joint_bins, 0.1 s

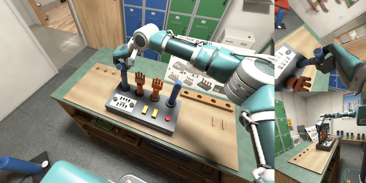R joints 91 -1 -92 74 94 -46 -21, 531 279 250, 20 6 -98, -2 100 6, 23, tips 14 28 124, 24 66 125, 6 65 125, -10 43 56, -22 42 51. Torso joints 803. Base. Camera 124 30 657, 56 25 -79, 40 -92 0

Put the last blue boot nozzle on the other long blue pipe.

129 126 127 126 128 126 128 22 128 128 128 128 128 128 128 128 128 128 128 128 128 128 128 128 128 128 128
